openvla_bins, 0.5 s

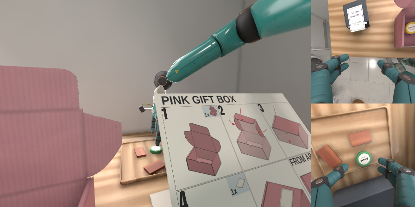R 3 139 469, -11 96 25, -11 -27 96, 70, tips 0 -44 146, 12 43 147, -12 43 147. L -442 53 -69, -23 94 25, 96 17 24, 68, tips 0 43 145, 12 -42 147, -12 -43 147. Base. Head -43 5. Camera 266, 0 -100 -10

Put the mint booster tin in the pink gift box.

129 137 135 122 126 124 142 128 128 128 128 128 128 128 128 128 128 128 128 128 128 128 138 128 128 128 128 128 128 128 128 128 128 128 128 128 128
